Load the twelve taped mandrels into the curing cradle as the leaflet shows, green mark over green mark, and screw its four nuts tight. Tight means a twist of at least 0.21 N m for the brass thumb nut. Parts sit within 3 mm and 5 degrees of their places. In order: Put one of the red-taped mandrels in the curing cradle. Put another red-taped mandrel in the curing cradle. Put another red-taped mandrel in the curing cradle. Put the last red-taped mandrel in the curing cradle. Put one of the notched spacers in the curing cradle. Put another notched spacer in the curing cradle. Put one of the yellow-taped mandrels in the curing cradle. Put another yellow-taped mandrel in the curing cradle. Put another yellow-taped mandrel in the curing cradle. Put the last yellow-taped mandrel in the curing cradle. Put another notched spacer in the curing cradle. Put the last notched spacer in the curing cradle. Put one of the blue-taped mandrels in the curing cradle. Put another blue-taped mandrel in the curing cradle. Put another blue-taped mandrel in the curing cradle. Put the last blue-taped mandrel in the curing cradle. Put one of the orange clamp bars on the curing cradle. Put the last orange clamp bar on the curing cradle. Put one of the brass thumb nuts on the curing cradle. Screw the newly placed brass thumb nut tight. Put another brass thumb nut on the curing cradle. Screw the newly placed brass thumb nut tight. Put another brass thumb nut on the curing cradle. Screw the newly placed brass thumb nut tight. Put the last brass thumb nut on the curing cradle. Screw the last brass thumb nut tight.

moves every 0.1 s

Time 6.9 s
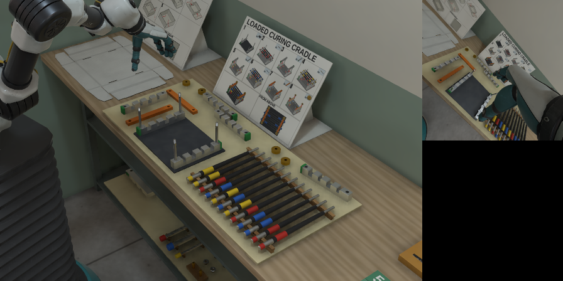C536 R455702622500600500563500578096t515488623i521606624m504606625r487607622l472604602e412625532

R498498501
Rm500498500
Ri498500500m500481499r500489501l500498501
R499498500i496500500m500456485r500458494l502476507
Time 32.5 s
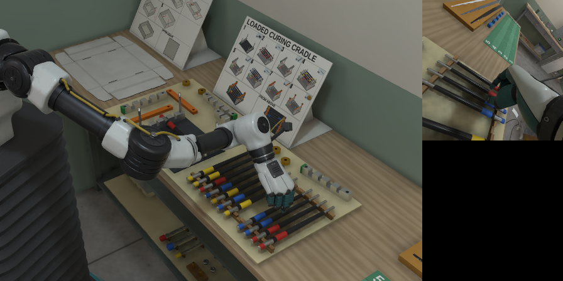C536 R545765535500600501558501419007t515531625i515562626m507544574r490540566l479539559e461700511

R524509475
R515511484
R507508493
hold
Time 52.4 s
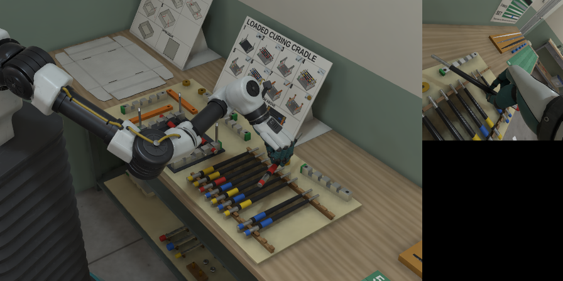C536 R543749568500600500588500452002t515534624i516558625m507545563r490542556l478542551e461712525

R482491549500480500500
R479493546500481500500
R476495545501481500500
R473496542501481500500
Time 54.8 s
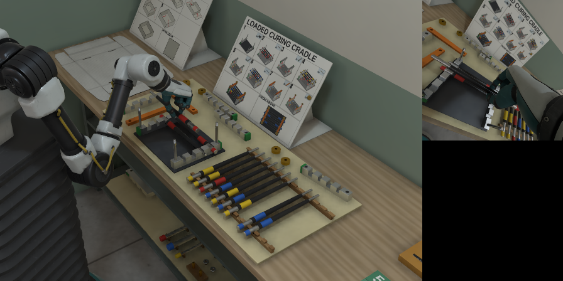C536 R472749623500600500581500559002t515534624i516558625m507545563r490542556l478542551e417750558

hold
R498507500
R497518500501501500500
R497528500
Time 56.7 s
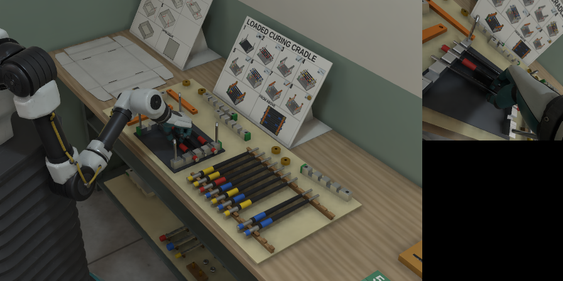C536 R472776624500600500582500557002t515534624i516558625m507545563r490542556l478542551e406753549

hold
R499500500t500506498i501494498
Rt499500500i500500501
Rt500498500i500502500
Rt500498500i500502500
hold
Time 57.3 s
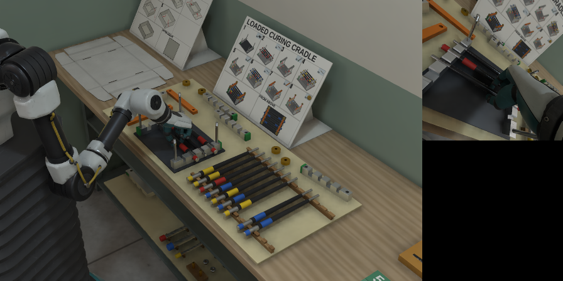C536 R472777624500600500582500557006t515532624i516560625m507545563r490542556l478542551e406753548

hold
Ri499502500m500500502r500498502l500499501
Rm500499507r500498506l501498505
Rm500499505l500498504
Rt500499501i500501500m500497505
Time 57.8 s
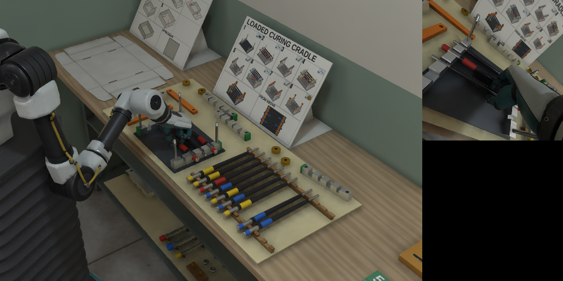C536 R472777624500600500582500557006t515532624i515562625m507544568r490540561l478540555e406753548

Ri500501500m500499504r500500502l500500502
R500494501m499500506r500500504l501499505
R500487501
R501482499500497500500m500500502
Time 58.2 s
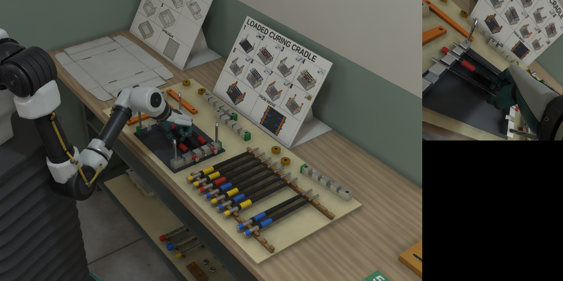C536 R472774624500600500582500558007t515531625i515563625m506543574r490540565l478539559e407753549

R503481495500492500500m500501501
R508484491500487500500
R511487487500483500500
R513490486500482500500
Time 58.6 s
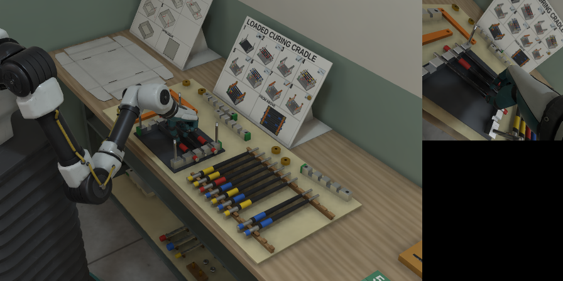C536 R476768620500600500569500573008t515531625i515563625m506544574r490540566l478539560e419749540

R513493486500481500500
R512494487500481500500
R511496487500481500500
R511496488501481500500
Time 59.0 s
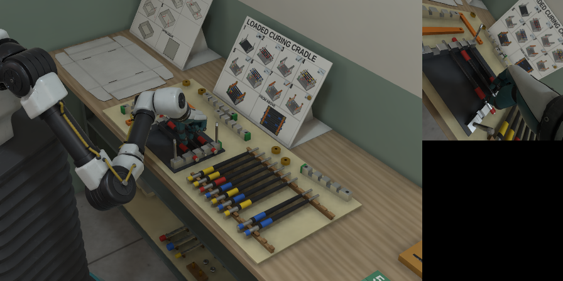C536 R481767614500600500547500588008t515531625i515563625m506544574r490540566l479539560e437736522

R511497488501481500500
R511497488500481500500
R511498488500481500500
R511498489500481501500
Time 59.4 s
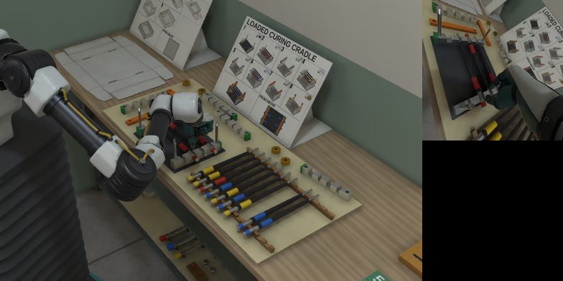C536 R486766609501600500521500598008t515531625i515563625m506544574r490540566l478539560e452716511

R511498489500482501500
R512498489500482500500
R512498488500481500500
R511498488500481500500
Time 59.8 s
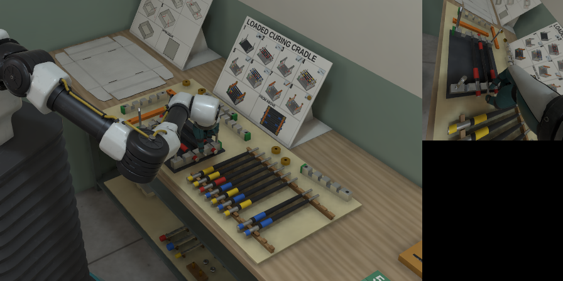C536 R491766604500600500494500600008t515531625i515563625m506544574r490540566l478539560e460701509

R511498488500481500500
R511499487500481500500
R512499487500481500500
R512498486500481500500
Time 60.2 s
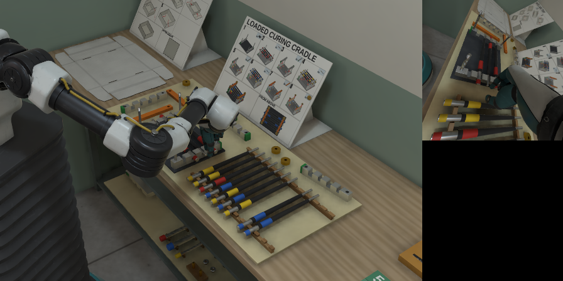C536 R497766599501600500468500595008t515531625i515563625m506544574r490540566l478539560e462699512

R513498485500481500500
R514499484500481500500
R516500483500481500500
R519501480500485500500
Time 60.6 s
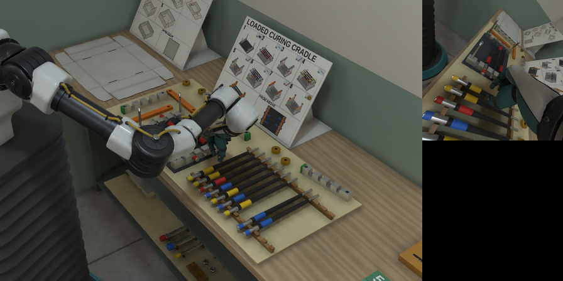C536 R504766592500600501444499583008t515531625i515563625m506544575r490540566l478539560e463705518

R522502475499492500500
R521504476
R515506482
R508505490
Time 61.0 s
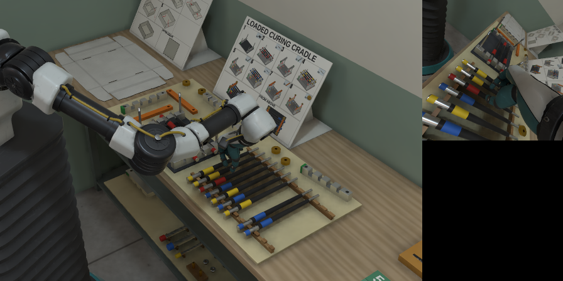C536 R512769583500600500441500581008t515531625i515563625m506544575r490540566l478539560e464707522

R503502496
hold
hold
hold
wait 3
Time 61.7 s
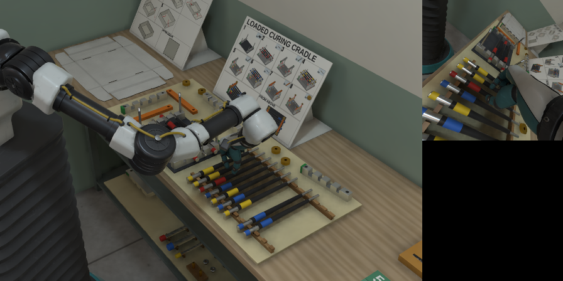C536 R512769583500600500441500581008t515531625i515563625m506544575r490540566l478539560e463707523

R498504500
R497510500500501500500
R497515500
R498515500
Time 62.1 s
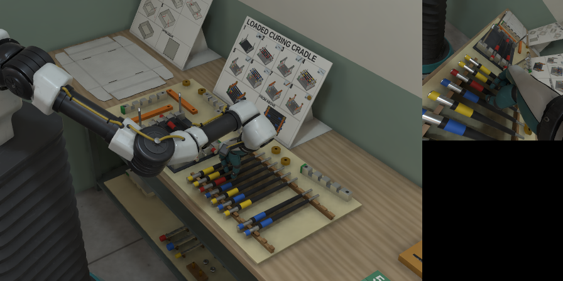C536 R512775583500600500442500581008t515531625i515563625m506544575r490540566l478539560e463710524

R498511500
R498506500
hold
hold
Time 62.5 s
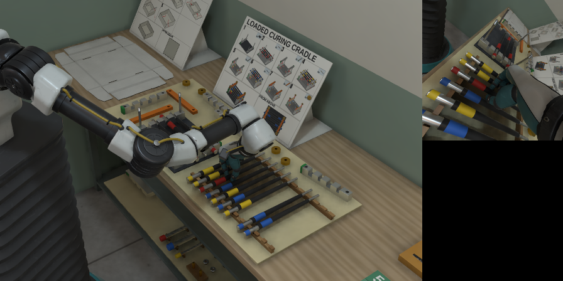C536 R512777583500600500441500581005t515531625i516560625m506544575r490540566l478539560e462712526

Ri499504501
hold
Rt500505500
Ri499503501
Rt500504500
Rt500504498i500497499m500500499l500500499
Rt501509497i501492497m500500497r500500497l501501498
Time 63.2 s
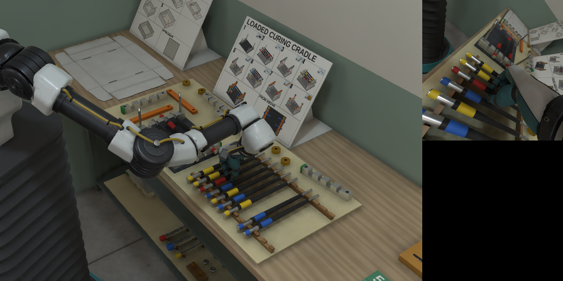C536 R512777583500600500441500581003t515534625i516560625m506544574r490540566l478539560e462712526

Rt501513496i502488496l501500497
Ri502490497m500500497r500500497l501501497
Rt501513496m500500497r500500497
Rm500500497l501500498
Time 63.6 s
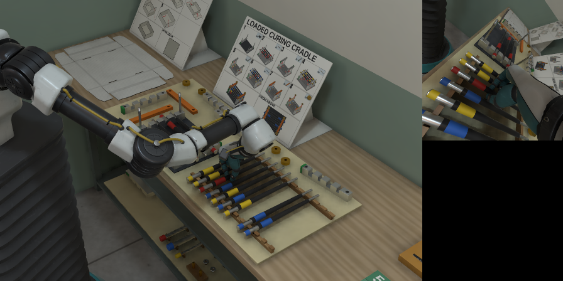C536 R512777583500600500442500581002t515534625i516559625m506544571r490540562l479540556e462712526

Rm500500497r500500497l500500498
hold
R498498500m500500497r500501497l500500498
R498491500
R499482500500501500500m500500497r500501498l500501498
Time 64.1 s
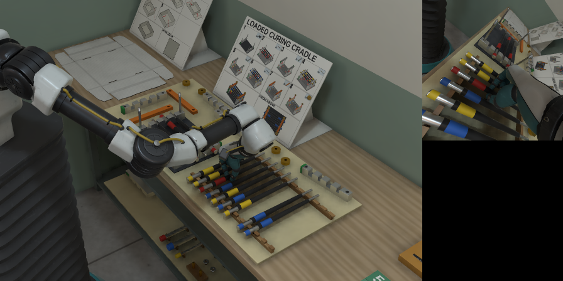C536 R512777583500600500442500581002t515534624i516559625m506544566r490541558l479540553e462712525

R500468502500505500500
R500459506500510500500i501489496m500500497r500501498
R500455513500515500500
R500457520501518500500t502512496m500501498r500501499l500501499
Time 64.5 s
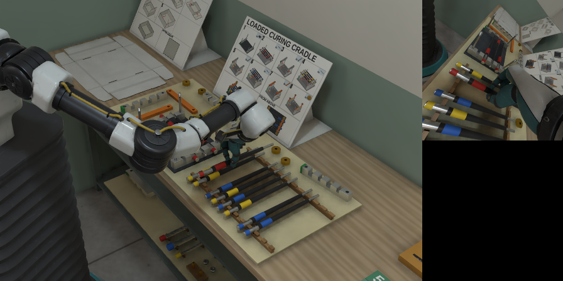C536 R512763586500600500452500588002t514534624i516559625m507544563r490542556l478541552e465700518

R501462526501520500500
R501468529500520500500
R500474532500520500500
R499478533500520500500
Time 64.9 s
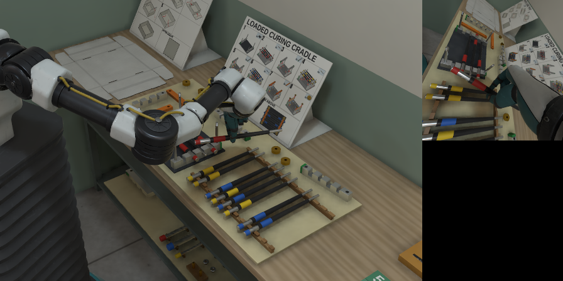C536 R513749597500600500479500598003t515535624i516559625m507545562r490542556l478542551e466693516

R497483533501520500500
R495486533501520500500
R491488533500520499500
R487490533500520499500
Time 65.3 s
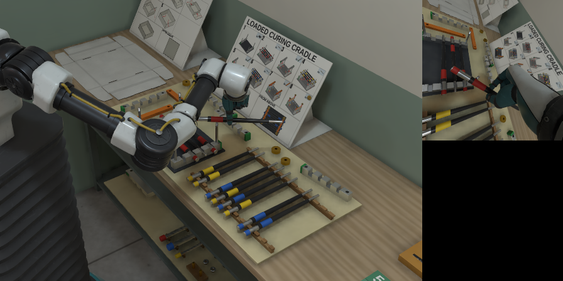C536 R511744611500600500507500600003t515535624i516559625m507545562r490542556l478542551e465705522

R481492531500520500500
R476495527500520500500
R471497521500520500500
R467497514500520499500
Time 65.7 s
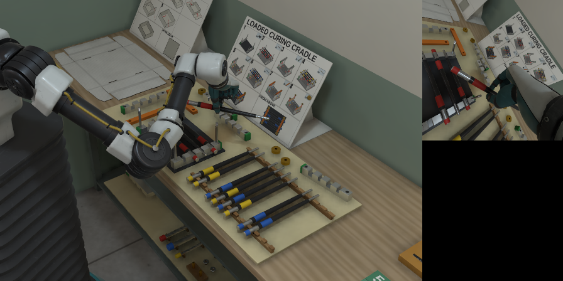C536 R502743622499600500535500594003t515535624i516559625m507545562r490542556l478542551e458720533

R464498507500520499500
R461498503500520500500
R460498498500519500500
R457498494499519500500
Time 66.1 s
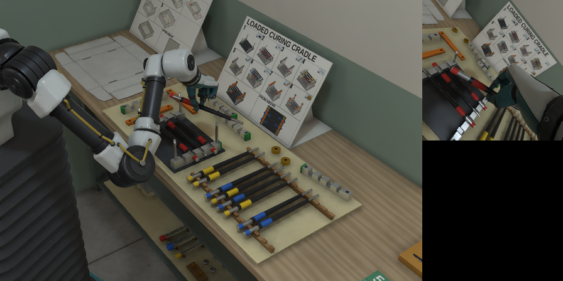C536 R487742624500600501560499580003t515535624i516559625m507545562r490542556l478542551e446735540

R457498489499519500500
R458499487499517500500
R463499487499514500500
R470499489499510500500
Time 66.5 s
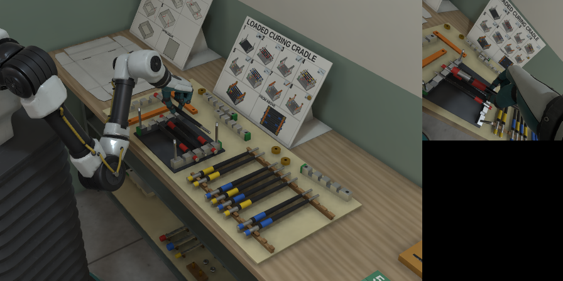C536 R471742619500600501578499562003t515535624i516559625m507545562r490542556l478542551e424748551

R483499493499505500500
hold
hold
hold
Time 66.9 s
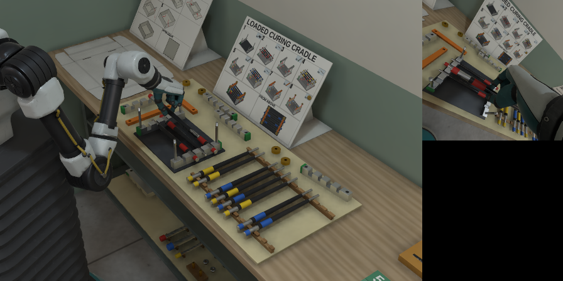C536 R467742617500600501581499558003t515535624i516559625m507545562r490542556l478542551e417750554

B500501500
R498498501499500500500 B504509500
B510522499
R496497504 B515532498
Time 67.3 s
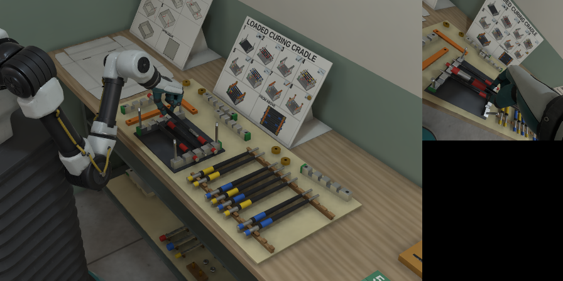C536 R465743619500600501581500558003t515535624i516559625m507545562r490542556l478542551e414750559

B515534498
B511525499
Rt503511496r500501500
hold
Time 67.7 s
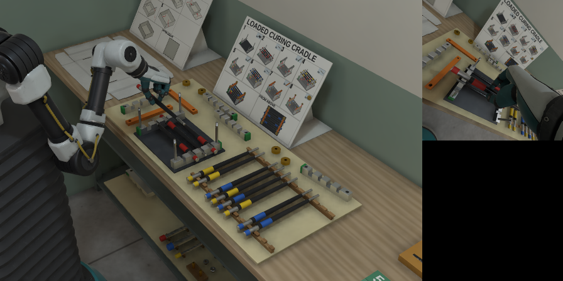C536 R456742631501600499581500558003t515534624i516559625m507545562r490542556l478542551e408750568

hold
hold
hold
hold
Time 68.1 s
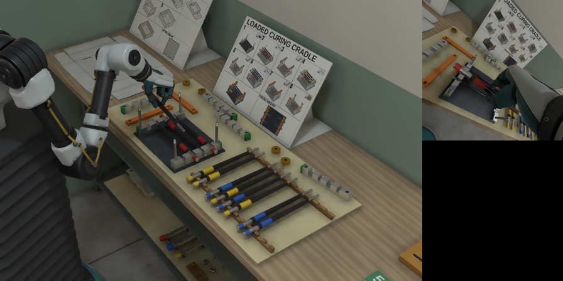C536 R459742628500600500581500558003t517534624i516559625m507545562r490543556l478542551e408750567

Rt500511497
hold
hold
hold
